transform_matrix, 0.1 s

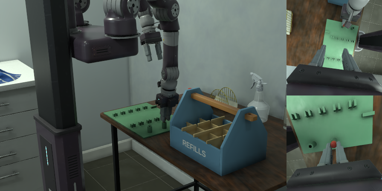R 345 -66 63, 1 19 -98, 100 -5 0, 16. L 419 104 305, -3 -35 -93, -100 5 2, 50. Base. Camera -675 -1377 701, 54 79 -30, 82 -57 -3
right matrix: 0.053 0.999 0.007 0.345 0.981 -0.053 0.189 -0.066 0.189 -0.003 -0.982 0.063; gripper: 0.016
left matrix: -0.043 -0.999 -0.033 0.419 -0.934 0.052 -0.354 0.104 0.355 0.016 -0.935 0.305; gripper: 0.050
base: 0.000 0.000 0.000

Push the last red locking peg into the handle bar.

right matrix: 0.052 0.999 0.005 0.345 0.981 -0.052 0.189 -0.066 0.189 -0.005 -0.982 0.081; gripper: 0.000
left matrix: -0.043 -0.999 -0.033 0.419 -0.934 0.052 -0.353 0.104 0.354 0.016 -0.935 0.305
